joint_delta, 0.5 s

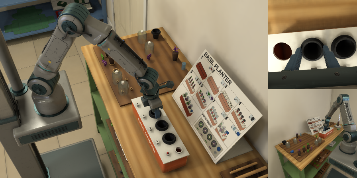R joints 29 25 -4 112 13 36 -44, 486 -251 109, 17 0 -99, 1 -100 0, 47. Torso joints 524. Base. Camera 112 -1039 1174, 23 65 -73, 94 -35 -1

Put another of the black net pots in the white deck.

R500500500501500499500515 B500500500
